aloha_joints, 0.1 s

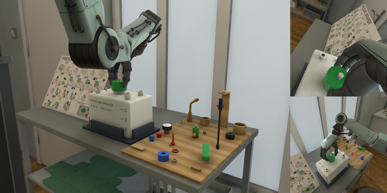R joints -70 17 91 36 -95 -52, 124 517 197, -12 -11 -99, -67 74 0, 51, tips 19 21 149, 31 91 150, 8 91 150, -14 52 67. Torso joints 813. Base. Camera 301 -458 385, -7 97 -24, 100 7 -1
[-1.223, 0.302, 1.587, 0.634, -1.659, -0.901, 0.44, 0.019, 0.021, 0.149, 0.031, 0.091, 0.150, 0.008, 0.091, 0.150, -0.014, 0.052, 0.067, 0.813, 0.000, 0.000, 0.000]

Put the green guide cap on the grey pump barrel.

[-1.230, 0.247, 1.663, 0.586, -1.584, -0.757, 0.31, 0.019, 0.039, 0.146, 0.030, 0.080, 0.149, 0.008, 0.082, 0.148, -0.014, 0.051, 0.067, 0.812, 0.000, 0.000, 0.000]
